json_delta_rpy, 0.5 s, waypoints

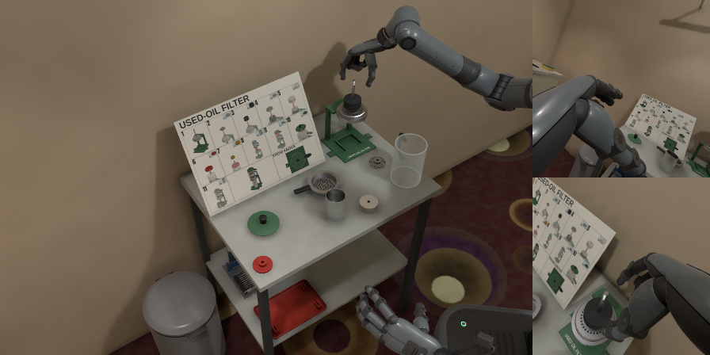R 565 -476 982, 12 27 -96, 91 -42 0, 42, tips 17 6 123, 27 86 125, 6 44 75, -13 40 66. L 455 296 991, 23 -92 -31, -92 -10 -38, 96, tips 17 13 122, 29 -106 123, 6 -107 125, -18 -107 121. Base. Camera 558 924 1978, 15 -69 -71, -99 -16 -6

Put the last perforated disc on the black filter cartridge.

{"right": {"position": {"x": 0.4, "y": 0.1, "z": 0.2}, "grip": 0.63, "thumb": {"thumb_x": 0.0, "thumb_y": -14.2, "thumb_z": 0.0}, "index": {"index_x": 1.1, "index_y": 15.5, "index_z": 0.0}, "middle": {"middle_x": 0.0, "middle_y": 0.1, "middle_z": -0.6}, "ring": {"ring_x": -0.2, "ring_y": 0.1, "ring_z": -0.3}}, "left": {"position": {"x": 0.0, "y": -0.1, "z": 0.0}}}
